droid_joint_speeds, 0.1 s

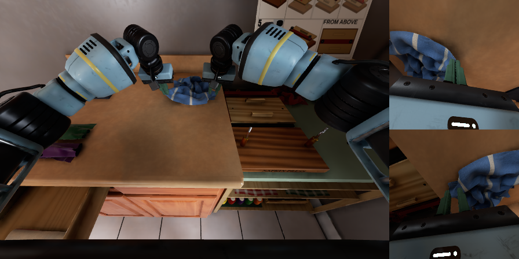R joints 125 13 -88 61 79 -79 54, 701 -81 951, 35 4 -93, 7 100 7, 17. L joints 114 20 -68 69 67 -88 41, 693 123 954, 35 -11 -93, 7 99 -9, 1. Torso joints 360. Base. Head 0 49. Camera 209 0 1259, 66 0 -75, 0 -100 0

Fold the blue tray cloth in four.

[0.01, -0.08, -0.01, -0.13, 0.01, -0.04, -0.07, 0.81, -0.05, 0.16, 0.05, 0.16, 0.00, 0.03, -0.01, 1.00, 0.000, 0.000, 0.000, 0.00, 0.00, 0.00]
